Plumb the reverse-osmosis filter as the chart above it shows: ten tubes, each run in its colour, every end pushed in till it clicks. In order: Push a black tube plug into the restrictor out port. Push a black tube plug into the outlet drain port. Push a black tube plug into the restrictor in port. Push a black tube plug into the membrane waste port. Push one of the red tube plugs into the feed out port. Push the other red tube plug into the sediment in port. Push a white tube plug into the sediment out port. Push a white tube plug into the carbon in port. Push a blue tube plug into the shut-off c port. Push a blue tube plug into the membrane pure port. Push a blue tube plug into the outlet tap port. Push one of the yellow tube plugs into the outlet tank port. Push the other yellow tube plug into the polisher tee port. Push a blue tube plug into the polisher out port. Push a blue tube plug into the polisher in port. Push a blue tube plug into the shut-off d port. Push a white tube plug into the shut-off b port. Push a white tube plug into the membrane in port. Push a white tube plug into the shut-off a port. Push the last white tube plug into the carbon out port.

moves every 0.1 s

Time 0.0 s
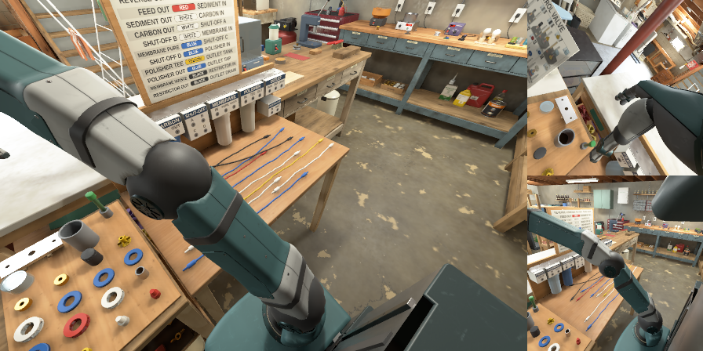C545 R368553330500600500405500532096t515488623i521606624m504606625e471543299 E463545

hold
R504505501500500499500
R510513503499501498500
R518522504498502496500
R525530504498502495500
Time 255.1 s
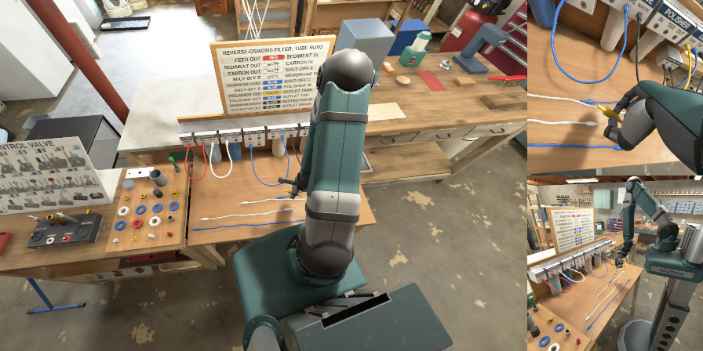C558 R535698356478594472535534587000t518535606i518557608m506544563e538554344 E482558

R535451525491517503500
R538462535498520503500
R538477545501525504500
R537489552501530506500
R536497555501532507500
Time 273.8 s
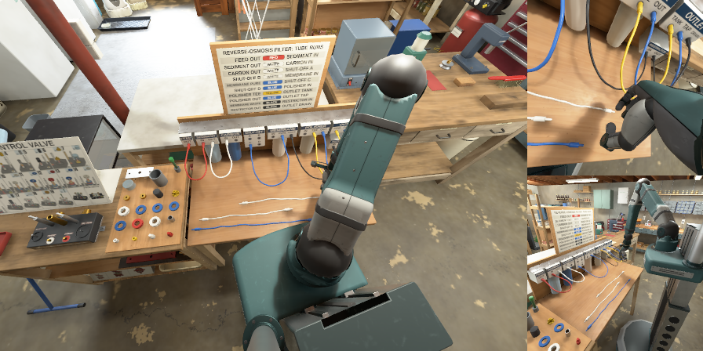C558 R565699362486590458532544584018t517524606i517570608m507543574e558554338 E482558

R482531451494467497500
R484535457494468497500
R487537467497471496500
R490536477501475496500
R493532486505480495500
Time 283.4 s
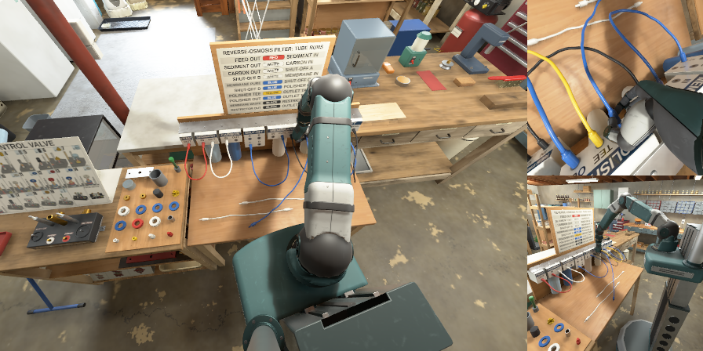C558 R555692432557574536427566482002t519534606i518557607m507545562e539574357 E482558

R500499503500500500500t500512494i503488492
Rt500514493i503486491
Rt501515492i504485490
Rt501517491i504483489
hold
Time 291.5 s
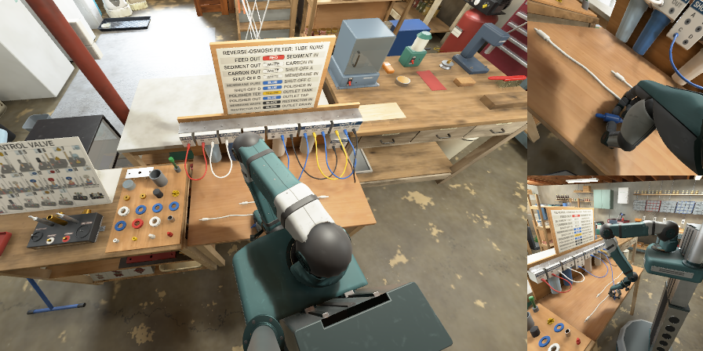C558 R491742337480598495475500597006t518528606i520553608m507543573e489616353 E482558

Rt501517493i503485489m500500497
Rt501513493m500500497
Rt501510494i503486490m500500497
Rt501511493i504484489m500500497
Rt499509494i503486491m500500497
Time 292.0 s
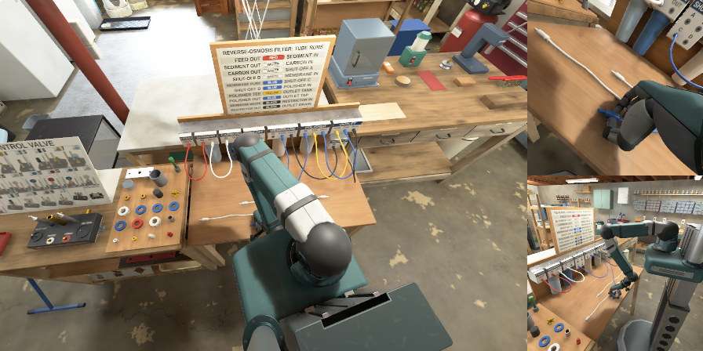C558 R491742337480598495475500597001t519533606i519555608m507543568e489617353 E482558

Rt499511493i503484489m500500497
Rt499512492i504483488m500500497
Rm500500497
Rt499508494i503486491
Rt499504496i502489494m500501498
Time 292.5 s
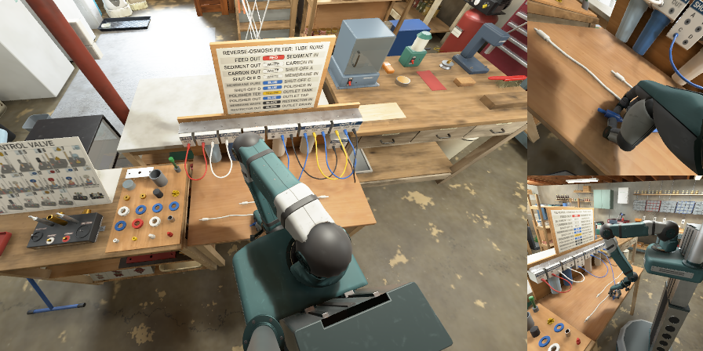C558 R491742337480598495475500597001t519533606i519555608m507543564e489617353 E482558

R500500500t499506495i503487492
R500496501497500498500t499509494i503484490m500501499
R499490501493500496500i503484489m500501499
R500477502490502495500t499504496i503488492
R501463502487505495500t498501497i501491494
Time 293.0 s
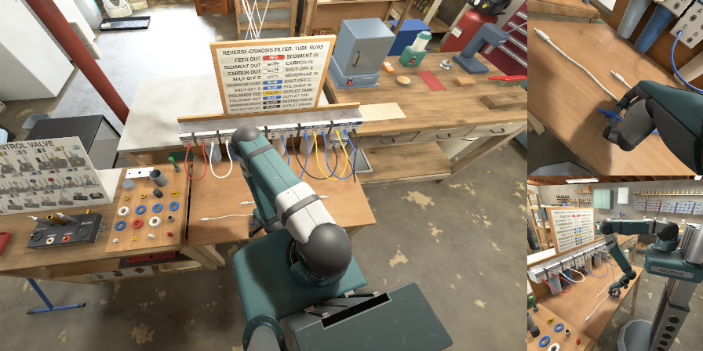C558 R491738337484598487476509597002t519533606i519555608m507545562e489607353 E482558

R503449503484508495500t498502497i502489494
R505440503481511494500t499505496i503488492
R506436504480513493500t499508495i503486491
R507434504480514493500t500510494i503485490
R508435509483515494500t500511493i504483489
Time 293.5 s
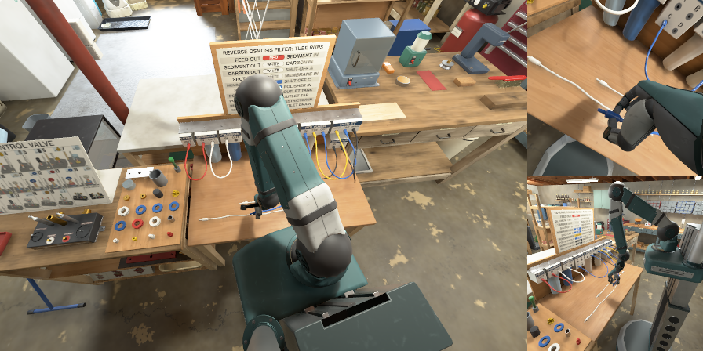C558 R494708337487591460497540592002t518533606i519555608m507545562e500562342 E482558

R508437517488517497500i504482488
R508452530494521500500
R507470543499525503500t500511492
R506490551501529505500
R505502552502532506500
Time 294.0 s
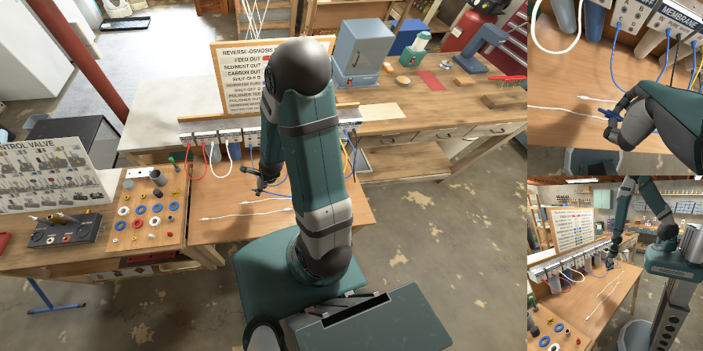C558 R496688354469586460531549582002t518534606i519555608m507545562e514543330 E482558

R505510552502533506500
R505512552502533507500
R505513553501533507500
R505513555501533507500
R504514555499532507500
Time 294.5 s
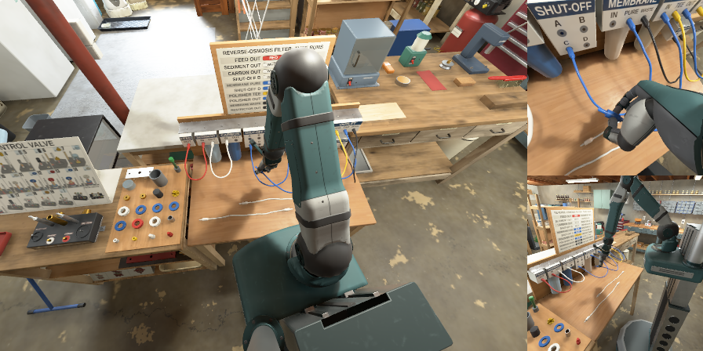C558 R496693382443582488566553553002t518534606i519555608m507545562e516553341 E482558

R502514553496530505500
R501514549493527504500
R500514544492525503500
R499513537493521502500
R498511531494516501500
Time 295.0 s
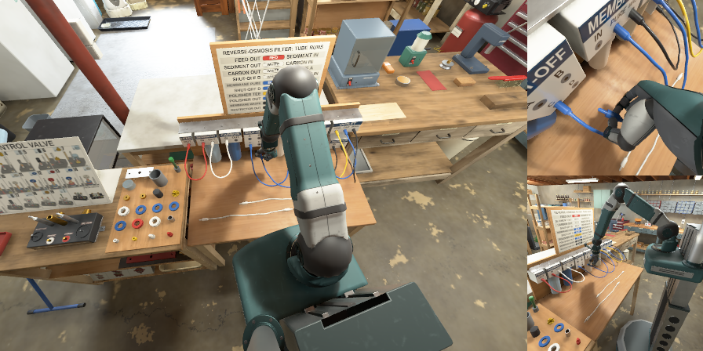C558 R496700406438578508578562512002t518534606i519555608m507545562e516567351 E482558

R498510525496510500500
R498508520
R499505513500501500500
R499502507t500510493i504483488
Rt499506495i503486491
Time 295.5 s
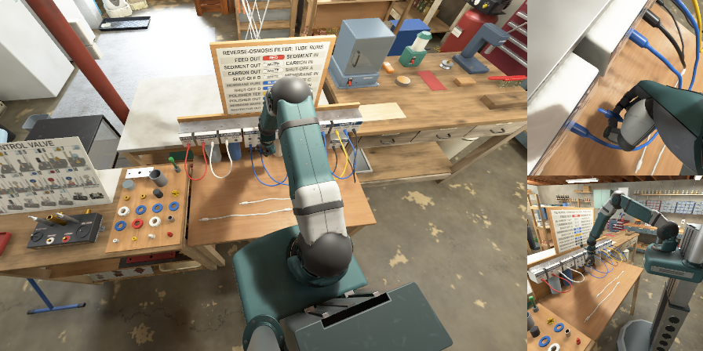C558 R495704416438578511578562502002t518534606i519555608m507545562e516574355 E482558

R500500501t498501497i502490494m500500499
Rt498500498
Rm499500500
Ri502491495m500500501
hold
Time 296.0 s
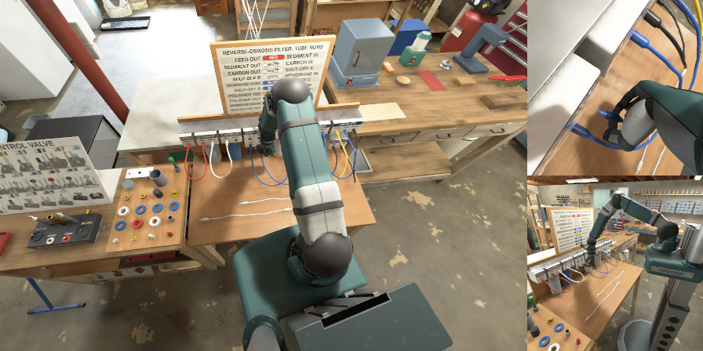C558 R495704416438578511578562502004t517531606i519555607m506545561e516574355 E482558

hold
R500500502498504500500
R499501504496507500500
R499502506495508500500
R499501506495508499500
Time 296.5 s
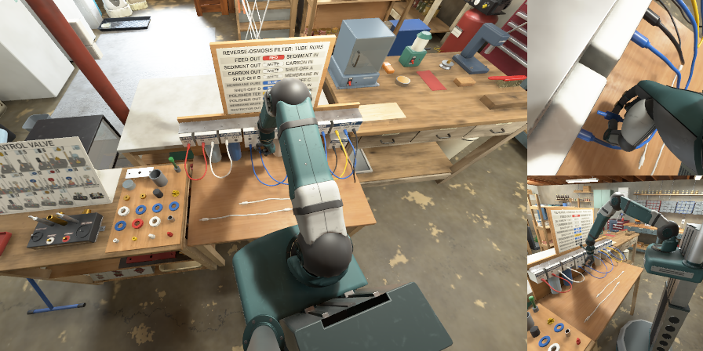C558 R495704418439578512578562494004t517531606i520554608m507545562e515576356 E482558

R500501503
R500500501499502500500
hold
hold
hold
R500500502496503499500
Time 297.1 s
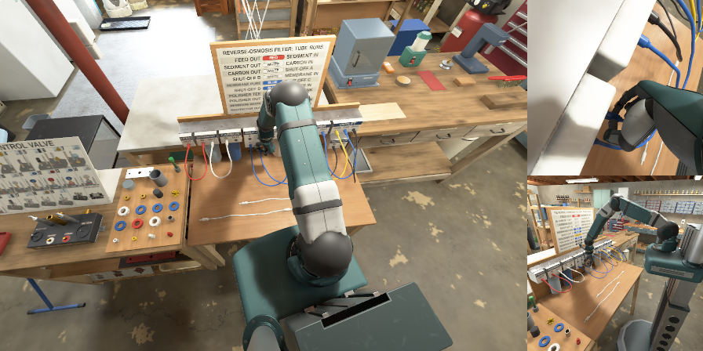C558 R495705418440579513578561488004t517531606i520554608m507545562e515578356 E482558

R500500504493506498500t501503498i501492496
R500501506494505499500
R499500507
R499500507
R500500507
